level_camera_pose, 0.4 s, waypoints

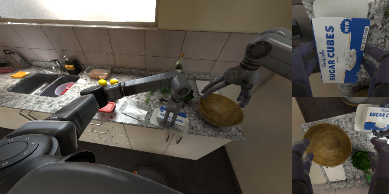R 399 375 345, 0 100 0, -95 0 32, 151, tips 22 -87 176, 22 87 176, -22 87 176, -22 -87 176. L 166 572 355, 0 100 0, 40 0 92, 101, tips 22 59 176, 22 -61 176, -22 -61 176, -22 59 176. Camera 628, 0 73 68, 100 0 0
R600594336500600500405500532151t500500500i500500500m500500500r500500500 L542643339500600500540500592101t500500500i500500500m500500500r500500500

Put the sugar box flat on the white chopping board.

L541645339500600500540500592086t500484499i500524499m500524499r500474498
